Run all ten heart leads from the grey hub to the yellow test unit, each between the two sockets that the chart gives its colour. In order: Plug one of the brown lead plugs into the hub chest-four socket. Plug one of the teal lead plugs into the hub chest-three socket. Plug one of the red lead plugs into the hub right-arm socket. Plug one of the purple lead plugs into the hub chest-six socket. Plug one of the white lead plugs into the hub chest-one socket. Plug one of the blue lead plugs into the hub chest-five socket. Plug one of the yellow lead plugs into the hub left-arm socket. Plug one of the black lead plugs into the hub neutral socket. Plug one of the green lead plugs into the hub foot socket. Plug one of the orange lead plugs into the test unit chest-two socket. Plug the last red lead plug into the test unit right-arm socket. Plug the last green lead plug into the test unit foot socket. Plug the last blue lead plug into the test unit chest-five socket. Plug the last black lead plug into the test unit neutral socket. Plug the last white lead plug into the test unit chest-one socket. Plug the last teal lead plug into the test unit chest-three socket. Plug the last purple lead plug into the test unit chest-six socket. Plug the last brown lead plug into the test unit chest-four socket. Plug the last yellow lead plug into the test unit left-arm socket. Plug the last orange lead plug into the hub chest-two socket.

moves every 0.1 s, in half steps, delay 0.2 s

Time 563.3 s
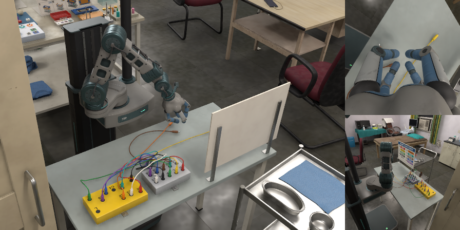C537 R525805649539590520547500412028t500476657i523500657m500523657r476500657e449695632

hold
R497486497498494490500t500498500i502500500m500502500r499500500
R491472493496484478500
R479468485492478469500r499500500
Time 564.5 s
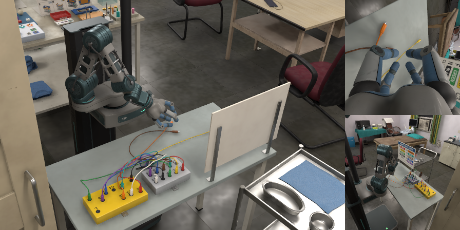C537 R513801639571568521563453438032t500474657i525500657m500525657r475500658e432696633

R496508495
R499502498e497504503
Re493504509
R498500501498498501500
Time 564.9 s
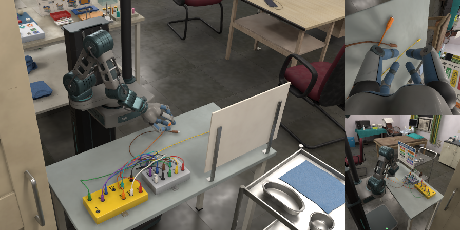C537 R510804637574564520562446443032t500474657i525500657m500525657r475500658e433700629

R500502500
R502500499500500500500
hold
hold
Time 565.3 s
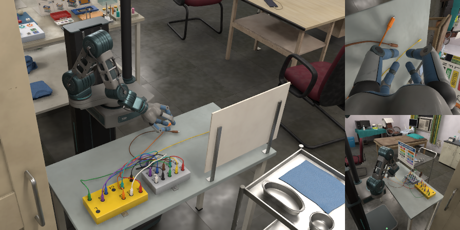C537 R510805637574564520563446444032t500474657i525500657m500525657r475500658e432700631

R512510510
R525520520503502501500
R536534527501504502500
R539542528500506500500
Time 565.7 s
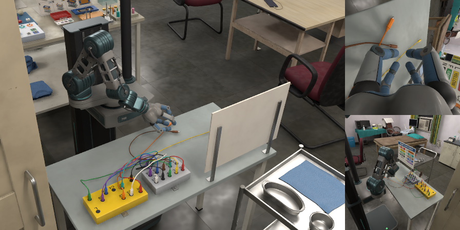C537 R512806639574564520563446444032t500474657i525500657m500525657r475500658e434701631

R530542523499506498500
R516538513497504499500
R504528505
R500522500
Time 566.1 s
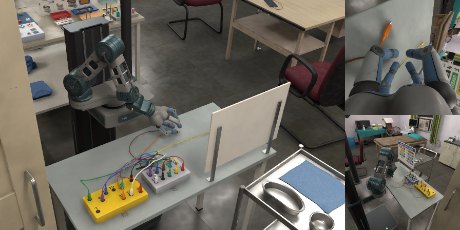C537 R519814643574564518561446441032t500474657i525500657m500525657r475500658e445706631

R500512500
R500506500t500505500i495500500m500495500r505500500
R500506500t500509500i491500500m500491500
R500508500t500503501i496500501m500496501r504500501
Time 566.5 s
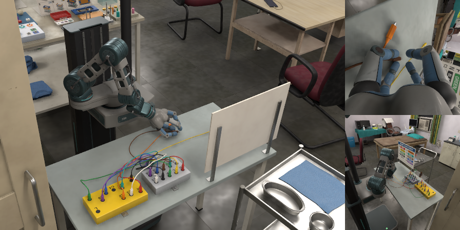C537 R519817644575564517560446441031t500476657i525500657m500525657r476500657e449709631

Rt500504500i496500500m500496500r499500500
R498506501t500501499i498500499m500498499r502500499
Rt500503499i495500498m500495498r504500498
R498508501
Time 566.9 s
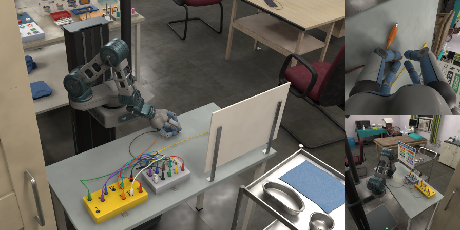C537 R519818644575564517560446441018t500482657i519500657m500519658r481500657e449709630

hold
hold
hold
hold
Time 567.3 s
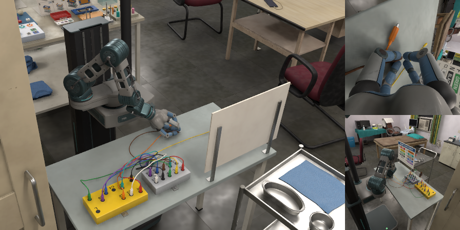C537 R519818644575564517560445441013t500483657i515500656m500515656r482500656e450710630

hold
R500502500
R500498500
R500490500
R498482501
R498470501r504500499
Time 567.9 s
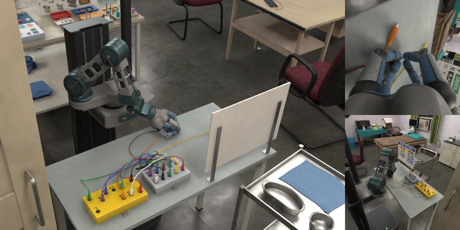C537 R519818644574564517560446441013t500482657i515500656m500515656r481500657e449709631

R500466500
R502476499
hold
R500498500
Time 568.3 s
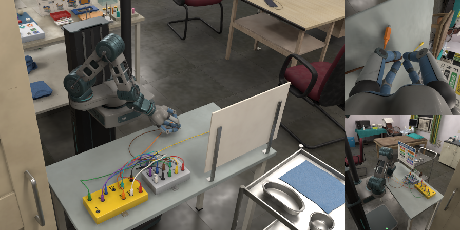C537 R519812644575564517560446441013t500482657i515500656m500515656r481500657e445705632

hold
hold
hold
hold
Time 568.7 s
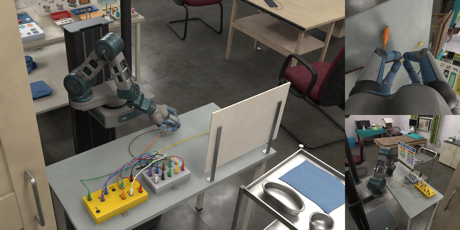C537 R519812644575564517560446441013t500482657i515500656m500515656r482500657e444704633

R497484486500508504500
R492468473500518511500
R486462465502530521500t500503499i499500499m500499499r505500498
R486468458502538527500
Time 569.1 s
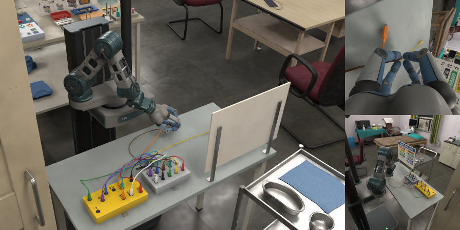C537 R519810642574566514559447439013t500482657i515500656m500515656r482500657e443703634

R488474453503546529500t500504498i498500499m500498499r506500497
R488478453503548529500i497500499m500497499r506500497e476480520
R489480455501550525500t500505498i497500499m500496499r507500497e493484503
R492484456500552523500i496500498m500496498r508500496e504488494
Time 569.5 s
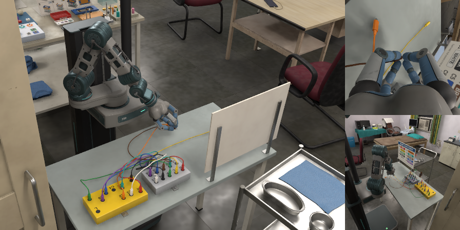C537 R515804633562578497548459423012t500483657i513500655m500513655r482500657e432696642

R492486458499554520500t500506497i496500498m500496498r509500496e514494492
R492486458498554516500e523498493
R492488458494554513500e530500495
R492490458491554510500e539504496
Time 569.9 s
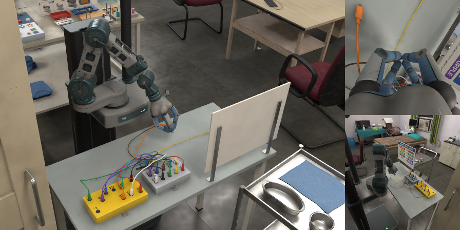C537 R512801623545587478523465409009t500483657i511500654m500511654r483500657e431694642

R492492458490554506500e547504495
R494494455485554501500e554506496
R494496455482552498500e560508500
R494496455481552495500e565510503
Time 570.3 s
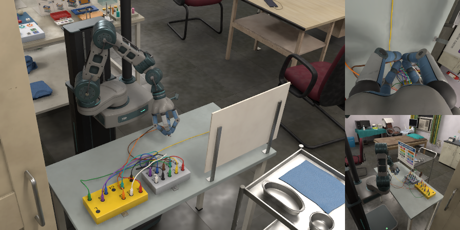C537 R510798614528587460489461409008t500484656i511500654m500511654r483500657e438694640

R495496453477550492500e571512507
R498500449475548490500e577518511
R500502449472546487500r506500497e585522514
R504508445471544486500e589526515
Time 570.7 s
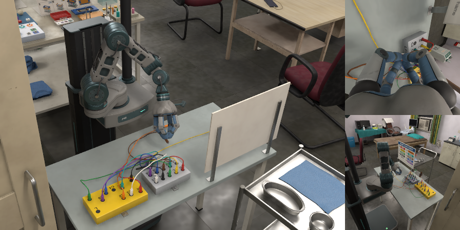C537 R508797603513579440456451425005t500487655i511500654m500511654r487500655e451696640

R520520435475534486500t500496502i505500502m500504502r496500502e599534507
R535534431481524490500t500498501i500500501m500500501r501500500e594542498
R544542453491512493500t500502499i495500498m500495498r505500498
R545544483497502493500
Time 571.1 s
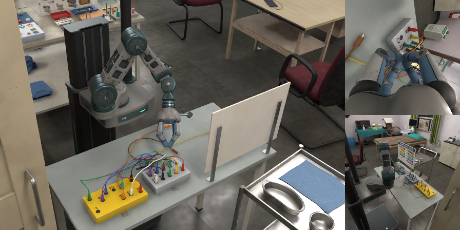C537 R510800590501567425433445450008t500485655i513500655m500513655r487500655e469701642

R530532499498496494500
R511522502t500497503i505500503m500505503r495500503
Rt500497501i501500501m500501500r498500501
R500504500t500499501m500499500r500500501
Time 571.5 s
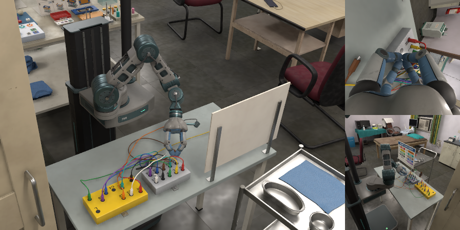C537 R517807586501564423430446454006t500487655i511500655m500511655r489500654e481709642

Rt500499501i503500501m500502501r498500501
Rm500503502
hold
R499490503502492499500t500492500i509500501m500510501r490500501
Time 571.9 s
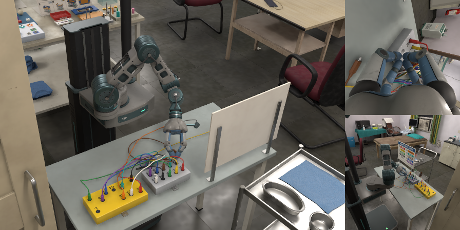C537 R517808586502564423430446453010t500484657i514500656m500514656r486500656e482710642

R498474505503480501500
R493464516501466502500
R491464531500454500500i503500500
R488472541499448498500
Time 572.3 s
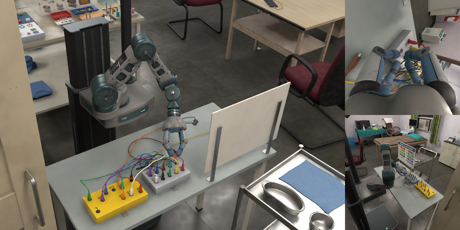C537 R517805587509565424435446446026t500477657i522500657m500522658r478500657e478707642

R488484546499446498500
R489498549500446500500e425484505
R488508552501446502500e429492506
R486514548500452500500e452498508
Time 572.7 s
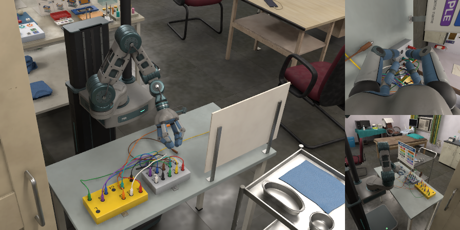C537 R516800596537564433459446426029t500476657i524500657m500524658r476500658e463699642

R494524534500466500500e482504509
R501524519500480500500
R501514508
R499504503502496499500
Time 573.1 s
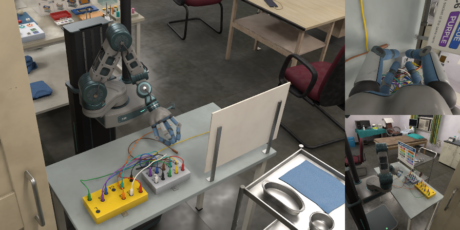C537 R515803605554564446482446418029t500476657i524500657m500524658r476500658e453699644

hold
hold
hold
hold
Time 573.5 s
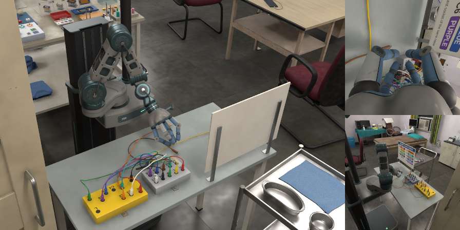C537 R515804606556564448485446417029t500476657i524500657m500524658r476500658e453699645

hold
R507512506500504500500
R511526511500508500500e545520523
R517540515498512501500e568532536
R518546512498514501500e569540540
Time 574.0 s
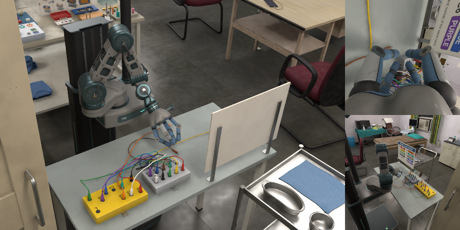C537 R515806606555564447483447417029t500476657i524500657m500524658r476500658e454700645

R512542508498510501500e553540533
R504532505498506501500
R501526502
R500520500500502500500
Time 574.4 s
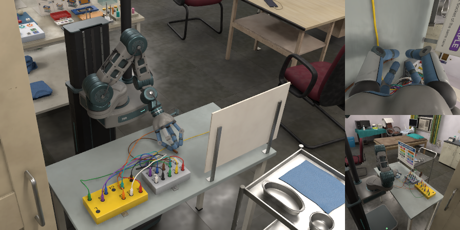C537 R518815608551564442477445419029t500476657i524500657m500524658r476500658e467707652

R500512500
Rt500504500i495500500m500494499r504500500
R500506500m500494500
R500508500t500503501i495500500r503500501
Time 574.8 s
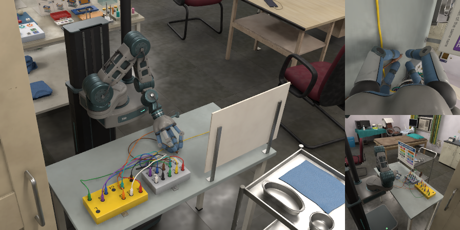C537 R518818608550564441476445420027t500478657i524500657m500524658r478500657e471711655

Rt500498501i495500500m500496500r503500501
R499508498t500499500i499500499m500498499r499500500
Rt500501499i497500498m500496498r502500498
hold
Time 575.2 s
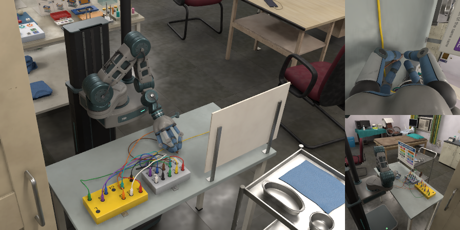C537 R518818609550564441476445420017t500481657i518500657m500518658r482500657e471712655

Rt500501500i497500499m500497499r503500499
hold
hold
R499502498
R499498498
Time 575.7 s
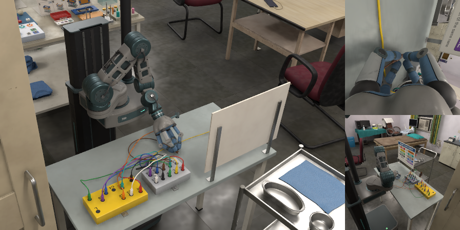C537 R518818608550564441476445420013t500482656i515500656m500514656r482500656e471712655

R500490500
R500482500
R500470500
R500466500
